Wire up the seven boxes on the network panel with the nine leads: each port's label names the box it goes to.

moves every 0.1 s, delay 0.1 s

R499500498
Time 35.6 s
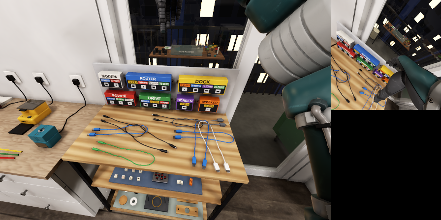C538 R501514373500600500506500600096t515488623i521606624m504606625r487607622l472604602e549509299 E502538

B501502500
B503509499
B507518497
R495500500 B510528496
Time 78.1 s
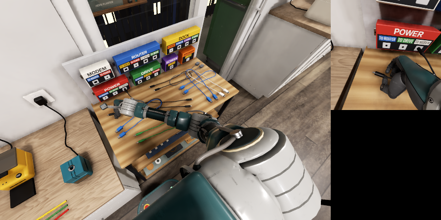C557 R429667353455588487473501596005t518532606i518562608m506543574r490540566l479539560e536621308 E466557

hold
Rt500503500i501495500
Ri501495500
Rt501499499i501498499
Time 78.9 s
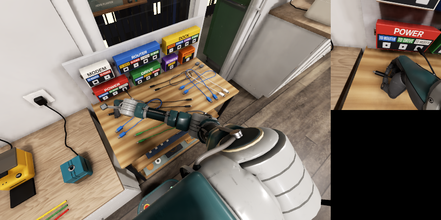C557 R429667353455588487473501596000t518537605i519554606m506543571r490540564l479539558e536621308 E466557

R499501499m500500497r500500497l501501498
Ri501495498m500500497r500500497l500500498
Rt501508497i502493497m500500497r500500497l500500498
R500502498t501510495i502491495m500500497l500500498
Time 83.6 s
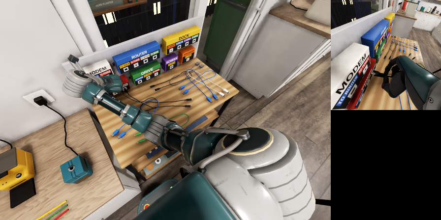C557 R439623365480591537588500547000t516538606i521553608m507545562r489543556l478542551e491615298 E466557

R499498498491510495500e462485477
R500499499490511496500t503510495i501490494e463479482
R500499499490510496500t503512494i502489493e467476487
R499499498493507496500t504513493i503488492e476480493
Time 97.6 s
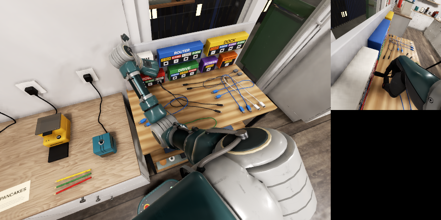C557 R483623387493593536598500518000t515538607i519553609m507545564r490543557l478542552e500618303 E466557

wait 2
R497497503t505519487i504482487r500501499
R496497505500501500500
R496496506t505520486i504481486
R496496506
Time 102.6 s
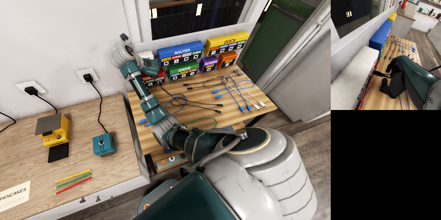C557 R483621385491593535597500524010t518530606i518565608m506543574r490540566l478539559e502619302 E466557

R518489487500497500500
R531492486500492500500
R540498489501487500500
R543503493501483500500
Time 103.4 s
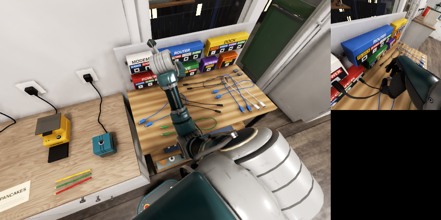C557 R513621379477593529580501559010t518530606i518565608m506543574r490540566l478539559e530631292 E466557

R542509500501481500500
R542510501501481501500
R542511502501481501500
R541511503501482501500
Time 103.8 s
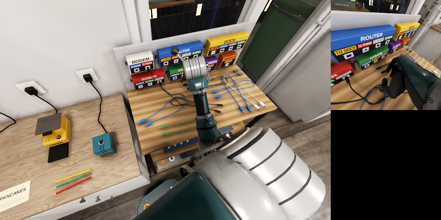C557 R529625379470593523563501578010t518530606i518565608m506543574r490540566l478539559e544632286 E466557

R541511504501482501500
R540511504501481501500
R540512504500481501500
R540513504500481501500
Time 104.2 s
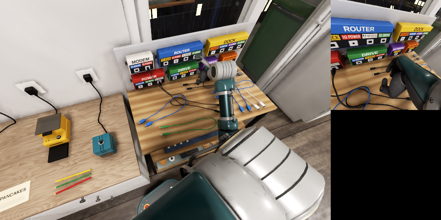C557 R549631381463592512535501594010t518530606i518565608m506543574r490540566l478539559e563628280 E466557

R540514505501481501500
R539514505501482501500
R539515505501482501500
R538515506501481501500
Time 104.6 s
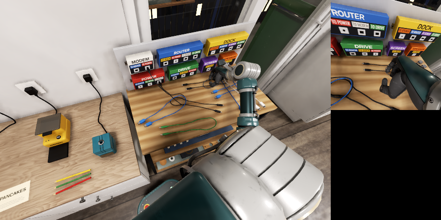C557 R566637383460592502507501600010t518530606i518565608m506543574r490540566l478539559e575622281 E466557

R537517506500481501500
R536518506500481500500
R535520506500481500500
R532522506501482500500
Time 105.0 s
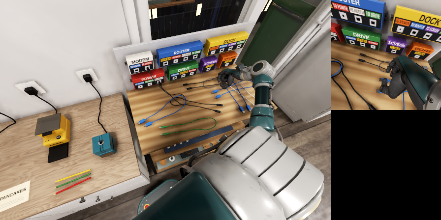C557 R582646385460591490479502598010t518530606i518565608m506543574r490540566l478539559e582612290 E466557

R526523505501484500500
R519522503500486500500
R513519501500490500500
R507516499500494500500
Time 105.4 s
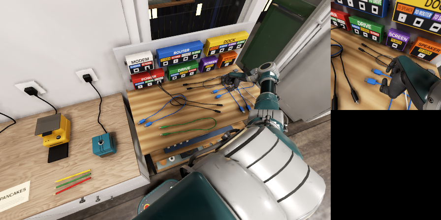C557 R592655387462591482459501591010t518530606i518565608m506543574r490540566l478539559e583601304 E466557

R502513498
R500508498
R499504497
R499501497
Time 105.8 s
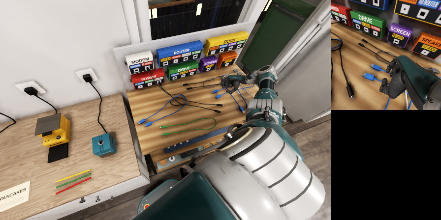C557 R593660387462591481457501590010t518530606i518565608m506543574r490540566l478539559e582598308 E466557

hold
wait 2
R498499497
hold
R497498496
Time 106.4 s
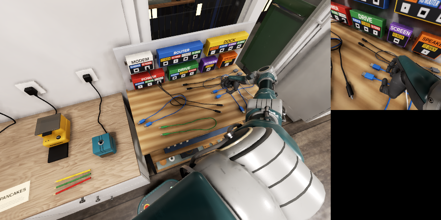C557 R593660387462591481457502590010t518530606i518565608m506543574r490540566l478539559e581598308 E466557

R497498495
hold
hold
hold
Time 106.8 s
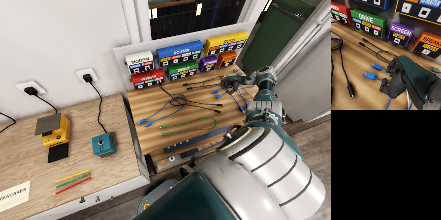C557 R592660387462591481457502590010t518530606i518565608m506543574r490540566l478539559e582599307 E466557

R498498497t500501500i500499500
R496498495t500505498i500495498m500501499r500500499l501501499
R495499493t500501499i500498499m500501500r499500500l501500500
R495500493501499500500t501505498i501495498m500500498r500500499l500500499
R495500493t500498501i500500501m500500501r500500501l500500501
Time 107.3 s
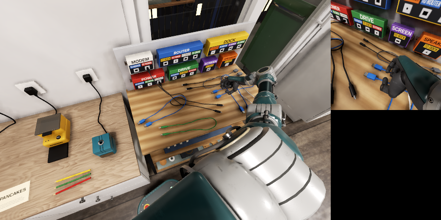C557 R591660385463591481457501590006t518532605i518562607m506544573r490540565l479539559e582602304 E466557

R496499493t500502500i500497499m501500500r500500499l500500499
R496500493t499498501i499501501m500500502r500500501l500500501
R495501493t500499501i500501501
R495500494
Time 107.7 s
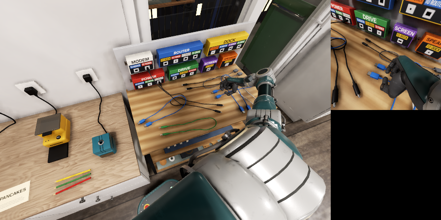C557 R589661383463591481456501590004t518533606i518561607m506543574r490540566l479539559e582605300 E466557

R496500495
R496502495
R496503495
R497503495501500501500
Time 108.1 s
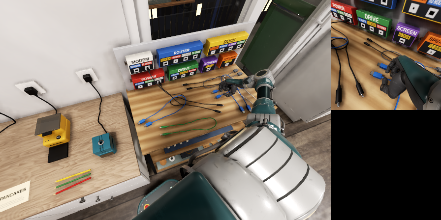C557 R588662382463591481456501590006t518532606i518562608m506543575r490540566l478539560e582607299 E466557

R497503495
R498503496
R498504497
R498504498
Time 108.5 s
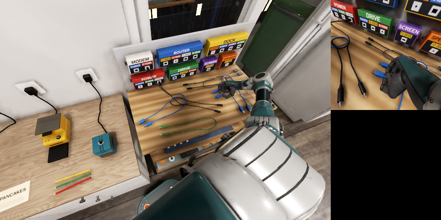C557 R587664381462591482456500590006t518532606i518562608m506543575r490540566l478539560e581608297 E466557

R499504498
R499499498
Ri499501501
hold
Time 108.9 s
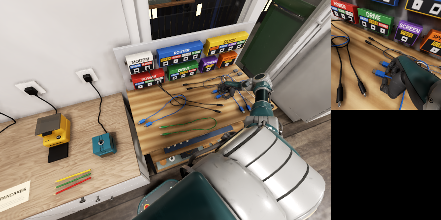C557 R587665381462591482456500590006t518532606i518562608m506543575r490540566l478539560e581608297 E466557

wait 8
Ri500501501
hold
R501499499
R502499499i499501501
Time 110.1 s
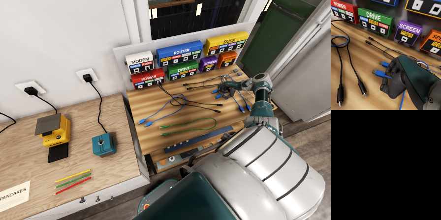C557 R587664381462591482456500590006t518532606i518562608m506543575r490540566l478539560e581608298 E466557

R502499500
R503499500
R502499500i500499499
R500501499
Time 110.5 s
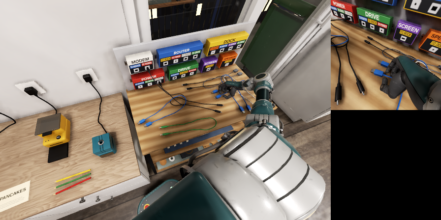C557 R588665381462591482456500590006t518532606i518563608m506543575r490540566l478539560e581607299 E466557

R499502499
R499503498
R499502498
R499502498
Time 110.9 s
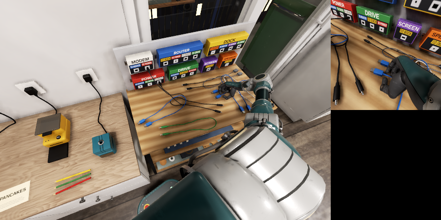C557 R588666381462591482456500590006t518532606i518562608m506543575r490540566l478539560e581607300 E466557

R499502498
R499503498
hold
R499499498
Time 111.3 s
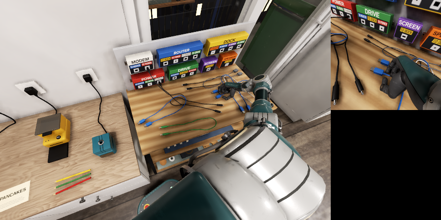C557 R588667382462591482456500590006t518532606i518562608m506543575r490540566l478539560e581607300 E466557

Rt499500500
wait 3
Rt499500501
hold
R498499499
R496499500
R495499500
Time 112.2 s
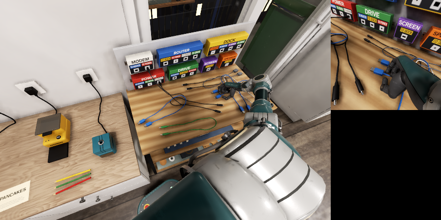C557 R588667382462591482456500590006t517532607i518562608m506543575r490540566l478539560e580607300 E466557

R494499500
hold
hold
Rt501500500
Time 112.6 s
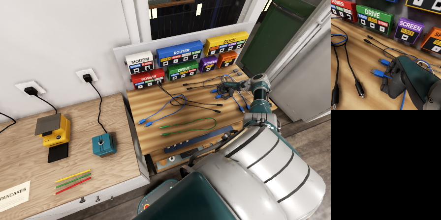C557 R587667382462591482456500590006t517532607i518562608m506543575r490540566l478539560e580607300 E466557

hold
hold
hold
hold
R499499499
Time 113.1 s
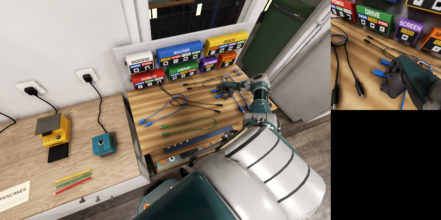C557 R587667382462591482456500590006t518532607i518562608m506543575r490540566l478539560e580607300 E466557

R500499500
hold
hold
hold
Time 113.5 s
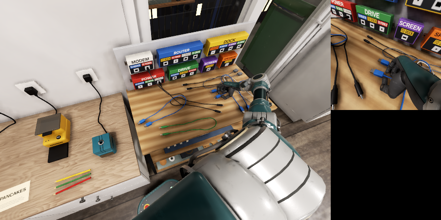C557 R587667383462591482456500590006t518532607i518562608m506543575r490540566l478539560e580607301 E466557

Rt499505500i500495500
hold
Ri501495500
Rt500502500i501495500
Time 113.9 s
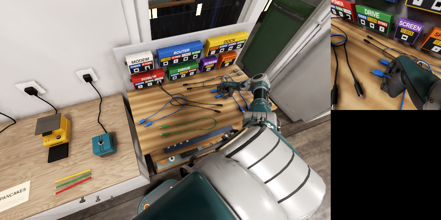C557 R587667383462591482456500590000t517536607i518558608m506543574r490540566l478539560e580607301 E466557

Ri501495500
Rt500499500i500497500
Rt501503497i501494497m500500499r500500499l501500499
R499500498t501510494i502489493m500500497r500500497l501500497
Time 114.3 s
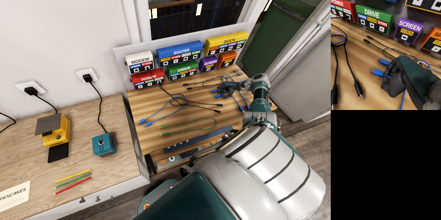C557 R587667383462591482456500590000t518536607i519554609m506543574r490540566l478539560e580607301 E466557

Rt502513492i503487491m500500497
R499500498t501509496i502491495m500500497r500500497l501500497
Rt500506498i501494497m500500497r500500497l501500497
R499500498t500507497m500500497r500500497
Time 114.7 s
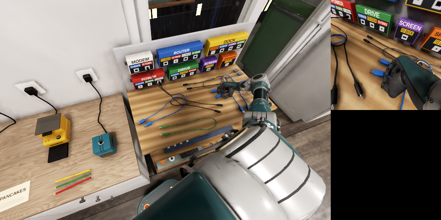C557 R587668383462591482456500590000t518537605i519552607m506543571r490540563l479539556e580607301 E466557

Rt501509496i502492495m500500497r500500497l500500498
R499501498t501511495i502490494m500500497r500500497l500500498
Rt501512494i502489493m500500497l500501498
Rt501513493i502487492m500500497r500501498
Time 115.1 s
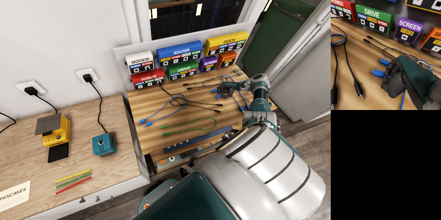C557 R587668383462591482456500590000t518537606i520553608m506543567r490540559l479539553e580607302 E466557

Rt501515492i502486491l500501499
Rm500501498l500501499
Rr499501499
R498496498m500501499l500501499
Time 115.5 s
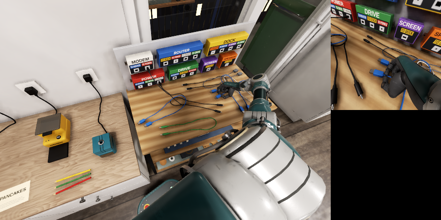C557 R587668383462591482456500590000t518538606i520552607m506544564r491541557l479541552e580606302 E466557

R497487498
R495478497500503500500t502514492m500501499r500501499
R492475496500510500500t501509495i501491494
R487477494499515500500t501507497i501493496r500501499
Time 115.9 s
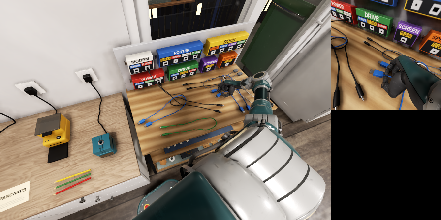C557 R585661382462591483460500591000t517538606i520552608m506545563r490542556l478542551e581610294 E466557

R484481494499518500500r500502499
R481485494500519500500t501509496i499491495
R479488494500519500500t502510495i501490494r500501500
R478490494499519501500t502512493i500488492
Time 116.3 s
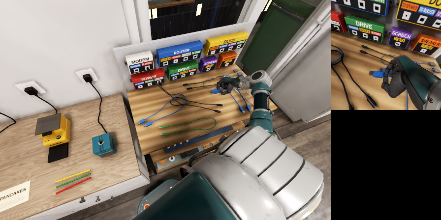C557 R579655381459591492482501598000t517538606i521552608m506545562r490543556l478542551e580617284 E466557

R477492495499519501500t503514492
R475495495499519501500t503515491i501486490
R475496495499519500500i503485490
R475497495499519500500
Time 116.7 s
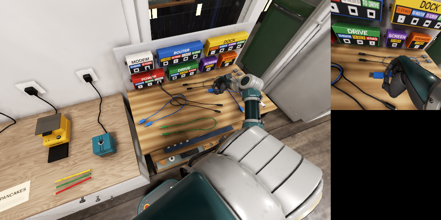C557 R570651380457590503511501599000t515538606i520552608m506545562r490543556l478542551e573624274 E466557

R475498496500519501500e470516491
R474499496500519501500e465516493
R474499497499519500500t504514492i503486491
R475500497499519500500t504512494i503489493
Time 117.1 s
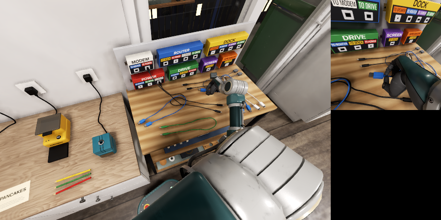C557 R558650379460590517542502591000t515538606i519552608m506545562r490543556l478542551e557633269 E466557

R475501497500519500500t504511494e471509497
R475501498500519500500t504510495i502490494e482505497
R475501499500519500500t504508496i502492495e489502500
R475502499500519501500t503508496e491501503
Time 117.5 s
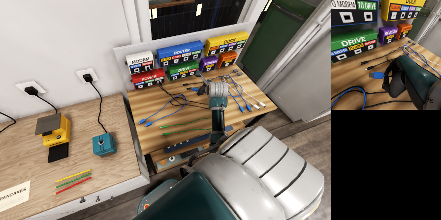C557 R548651379465590526563502577000t515538606i519552608m506545562r490543556l478542551e549635268 E466557

R475503500500519501500e491501507
R475504501500519500500e491500511
R475504502500520500500e491499515
R476504504500519501500e489498519
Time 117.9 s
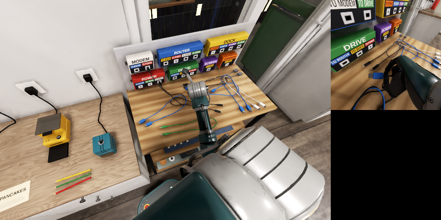C557 R537652380474590536585503553000t516538606i520552608m506545562r490543556l478542551e543636272 E466557

R477504506500518501500e486497522
R479504508500517501500e486496524
R480504511500513500500e489494526
R483503514500508500500e491494524
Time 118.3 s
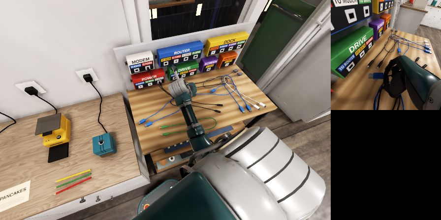C557 R527655384484589542596504529000t516538606i520552608m506545562r490543556l478542551e538634282 E466557

R488502514e492494519
R493501512e493496514
R496500508500500500500e495497510
R497500504e497498506
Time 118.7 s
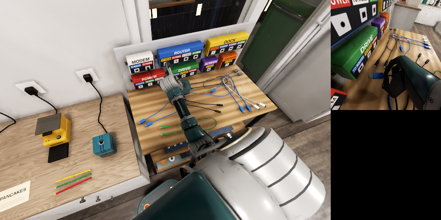C557 R523656390486589543597504524000t516538606i520552608m506545562r490543556l478542551e536632287 E466557

R498499502
hold
hold
hold
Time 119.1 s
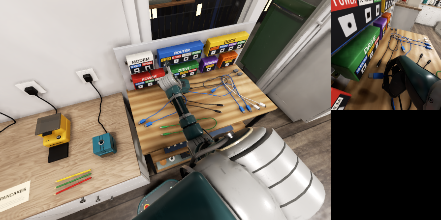C557 R523656392486589543597504524000t516538606i520552608m506545562r490543556l478542551e535632289 E466557

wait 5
R500500499
hold
R500499499
hold
hold
R499497501499506500500
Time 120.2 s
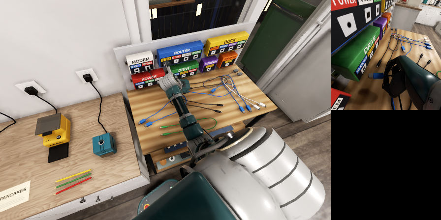C557 R523656392486589543597504524000t516538606i520552608m506545562r490543556l478542551e535632289 E466557

R498496502497512499500
R496497503495515499500
R497497502494516499500
R498496501495514499500
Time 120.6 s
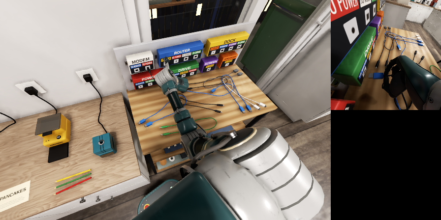C557 R522655393495592539600504503000t516538606i520552608m506545562r490543556l478542551e526628296 E466557

R498496501496512499500
R499497501497508499500
R499498500498505500500
hold
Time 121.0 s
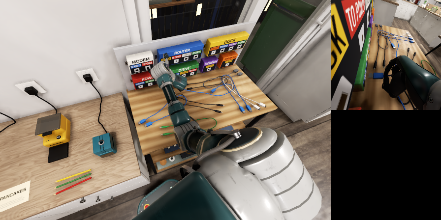C557 R522654394501594535599503490000t516538606i520552608m506545562r490543556l478542551e521625301 E466557

R500498500
hold
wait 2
R499499499
R498499500
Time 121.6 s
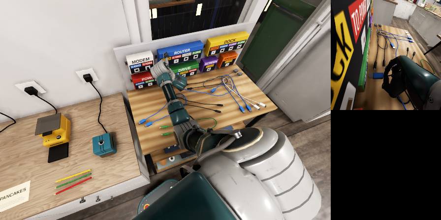C557 R522654394501594535599503490000t516538606i520552608m506545562r490543556l478542551e521625301 E466557

R498499501
R498499501
R498499502
R499499502
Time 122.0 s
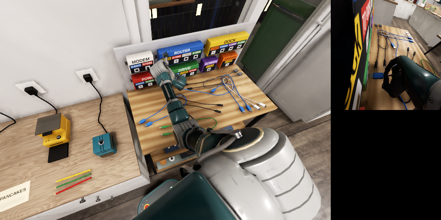C557 R521654395501594535599503490000t516538606i520552608m506545562r490543556l478542551e520624302 E466557

R499499502
R499499502
R498499502
hold
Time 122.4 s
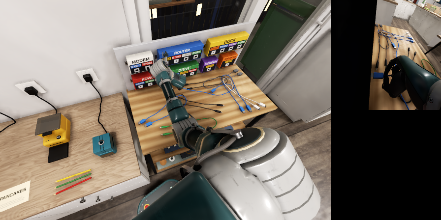C557 R521654396501594535599503489000t515538606i520552608m506545562r490543556l478542551e520623304 E466557

Rt503510495i500490494
Rt503511494i501489493
Rt504513493i501487492
Rt504514492i501486490
